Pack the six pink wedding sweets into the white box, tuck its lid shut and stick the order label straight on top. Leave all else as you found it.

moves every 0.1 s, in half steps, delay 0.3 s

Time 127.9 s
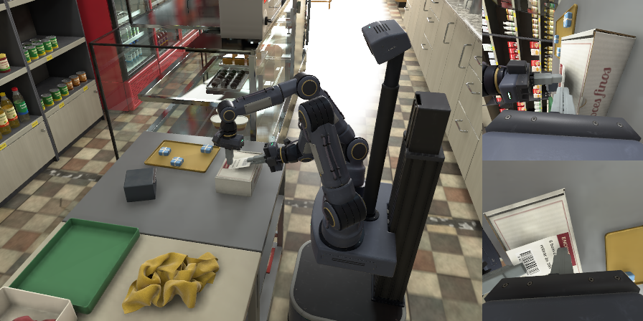C533 R480721589500600500408500540000e555646606 L498716585406530518529595493000e552636527

hold
hold
hold
hold
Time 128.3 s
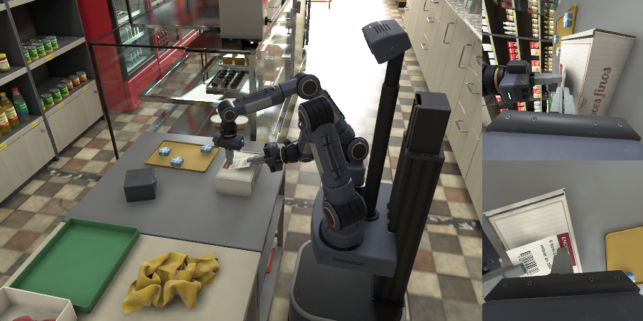C533 R480721589499600500408499540000e555645606 L498716585406530518529595493001e552636527

hold
L504498498
L517494497
L532490494
L545484490
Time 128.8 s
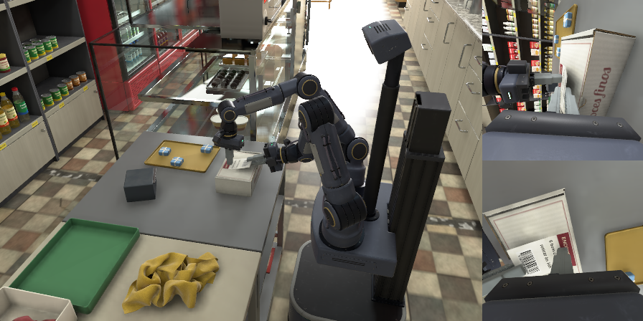C533 R480721589499600500408499540000e555645606 L498716585406530519529595493008e552636527

R506506500 L547480481500500500540
R520492496 L542470460500500500540
R535478492 L533462438499500501540
R546482488 L522456423499498501540
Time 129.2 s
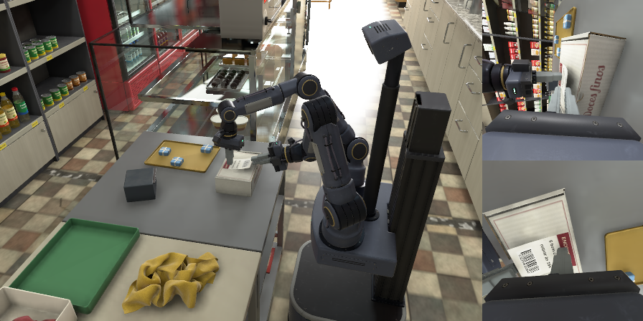C533 R480721589499600500408499540000e555645606 L502715584406530518529595493008e554635525

R546500488 L518456421500498500529
R531518493 L514462429
R511522497 L512468440500500500500
R501516499 L506482464
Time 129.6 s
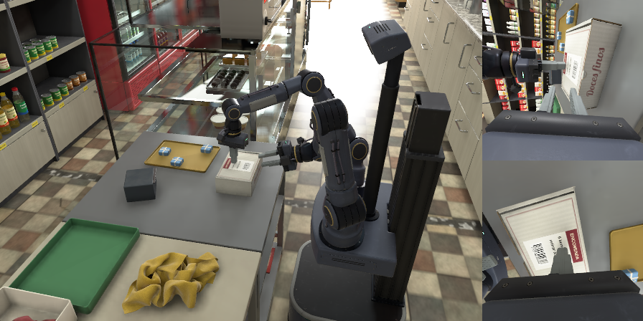C533 R485718587500600500408500540000e559642607 L510707572406530518529595492035e560631510

R504506498499500499500 L502494489
R517490497
R532476492
R543482488
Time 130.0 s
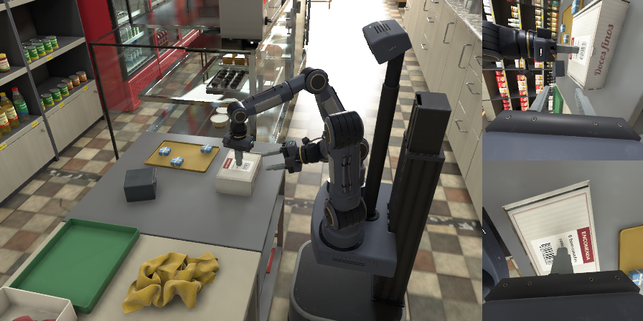C533 R489721587499600500408499540000e562641608 L513701560406530519529595493050e565631492

R546504488
R532520492
R514522497
R503514500
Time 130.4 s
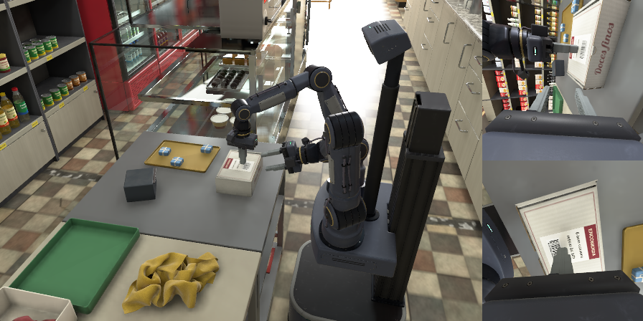C533 R494718585500600500408500540000e566639609 L513701560406530518529595492050e565631492

R501508501
hold
hold
R503476503
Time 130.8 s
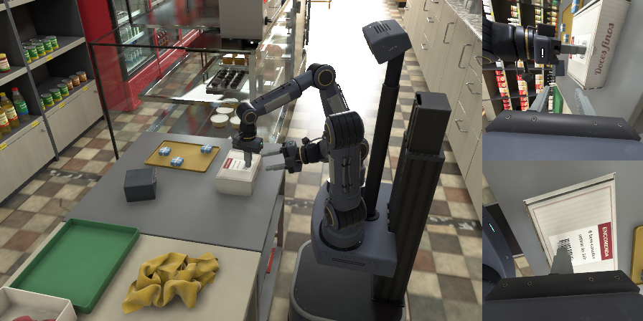C533 R498721584500600500408500540000e568638609 L513701560406530518529595493050e565631492

R507444507500502500540
R524418522500512500540
R544416541500522500540
R560424558500530500540
R568434565500532500538
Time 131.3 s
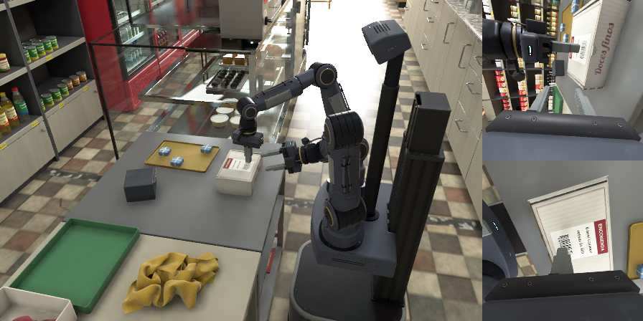C533 R499714585500600500409500541000e570637610 L513701560406530518529595492050e565631492

R569438567501534499500
R568438568501534499500
R562444560501530499500
R552454550500526500500
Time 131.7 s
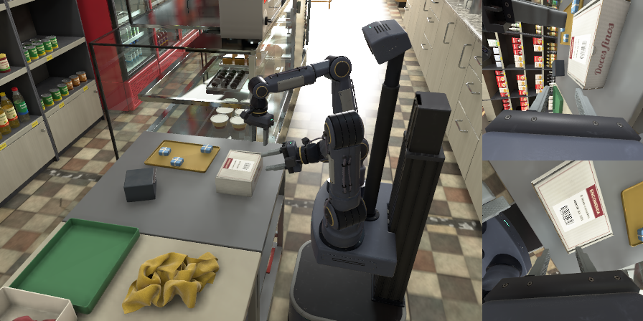C533 R511699597500600499419500559058e584633617 L513701560406530518529595493050e565631492

R531474528500516500500
R512490511
R503498500501500499500
hold
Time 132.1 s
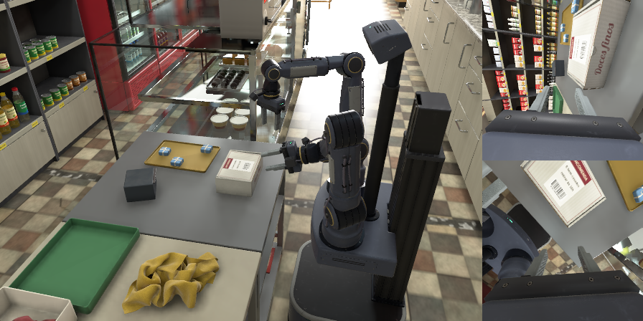C533 R522689609499600499433500574060e598632624 L513701560406530518529595492050e565631492

hold
hold
hold
hold
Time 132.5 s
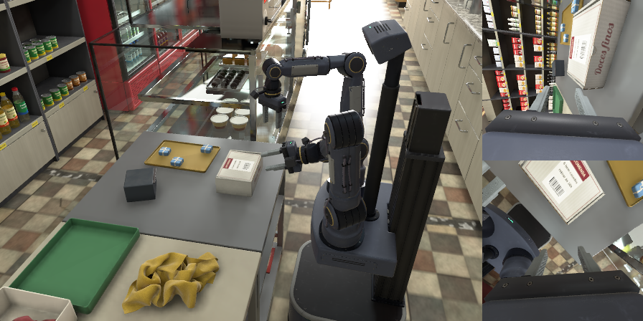C533 R523688609500600500434500575060e600632625 L513701560406530518529595492050e565631492

hold
hold
hold
hold
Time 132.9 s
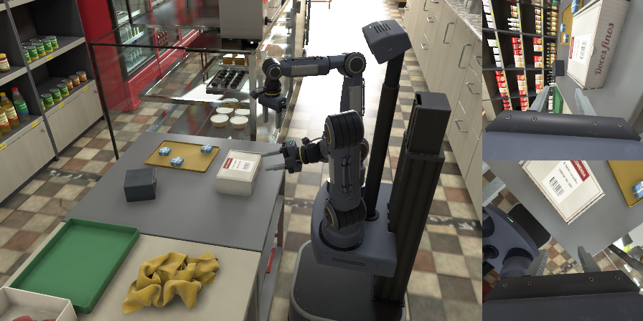C533 R523688609500600500434500575060e600632625 L513701560406530518529595492050e565631492

hold
hold
hold
hold
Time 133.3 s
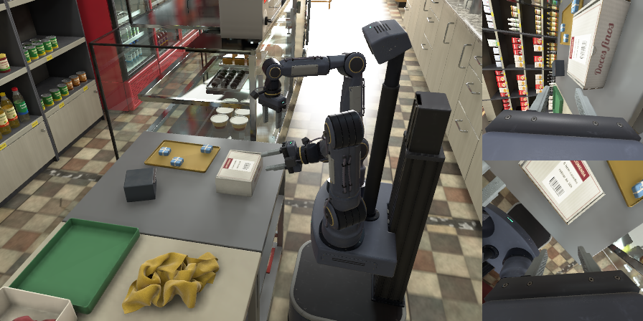C533 R523688609500600500434500575060e600632625 L513701560406530518529595492050e565631492

done
